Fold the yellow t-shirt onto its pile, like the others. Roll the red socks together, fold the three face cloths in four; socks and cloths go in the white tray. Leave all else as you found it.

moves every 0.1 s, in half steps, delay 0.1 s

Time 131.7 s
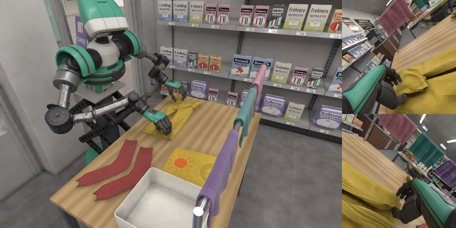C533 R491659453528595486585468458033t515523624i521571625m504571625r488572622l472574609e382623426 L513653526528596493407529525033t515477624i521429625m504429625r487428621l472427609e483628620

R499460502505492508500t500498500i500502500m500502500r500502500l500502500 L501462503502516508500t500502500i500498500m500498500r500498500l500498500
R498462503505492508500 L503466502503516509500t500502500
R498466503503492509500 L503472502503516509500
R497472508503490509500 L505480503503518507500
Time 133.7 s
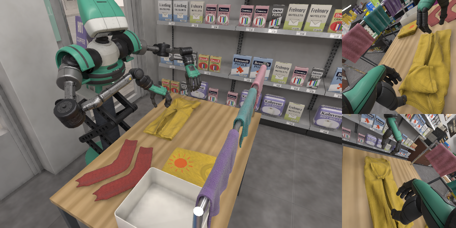C533 R486639484503600501596497527038t515520624i521573625m504573625r488575622l472576609e396613424 L531638533501600498467502594038t515480624i521426625m504427625r487426621l472424609e486609631

R496494528500484504500 L516496505503518502500
R497496519501490503500 L511498502502514501500
R497498512499494502500 L508498503500508500500
R500498504500496500500
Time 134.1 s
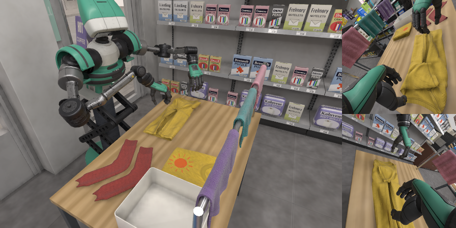C533 R485638489500600500593500537040t515519624i521574625m504574625r488575622l472576609e401614426 L534638534500600499478501598040t515480624i521426625m504426626r487425621l472424609e488610628

R499498502500498500500
hold
hold
R500500500
hold
hold
R500500500
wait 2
R499500497500498500500 L499498494500502500500l500499500e505494496
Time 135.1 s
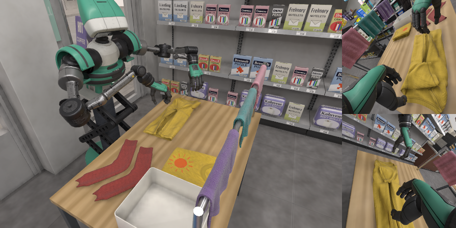C533 R485638489500600500593500538040t515519624i521574625m504574625r488575622l472576609e401614426 L534638534500600499478501598040t515480624i521426625m504426626r487425621l472424609e489610628

R496500495500496500500l500501500 L496498488500504500500t500501500i500499500
R493502488500494500500 L494500477500506500500
R489502484500490500500t500499500i500501500m500501500r500501500 L490500467500508500500m500499500
R485504479500488500500 L485500457500510500500
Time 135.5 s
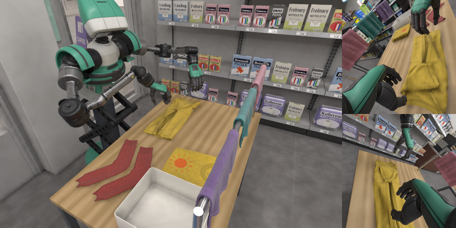C533 R484638488500600500592500540040t515519624i521574625m504574625r488575622l472577609e400613425 L533638532500600499481501598040t515481624i521425625m504426626r487425621l472423609e490610626

R483504475500484500500 L483498449500510500500r501499500l500499500
R482506472500482500500 L480498442501512498500
R481506471500482500500 L479498437500514500500
R479506470500480500500 L475500432500516500500
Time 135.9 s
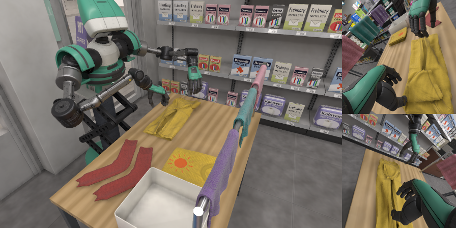C533 R481639483500600500587500550041t515519624i521575625m504575626r487576622l472577609e394612423 L530637522500600500488500599041t515481624i521425625m504425626r488424621l472422609e493612618

R480506468500480500500t500499500r500501500l500501500 L475500429500516500500t500501500i500499500
R480506468500480500500 L474500426500516500500
R479508470500480500500i500501500m500501500 L474498426498516499500m500499500r500499500l500499500
R481508471500480500500 L472498429498516499500
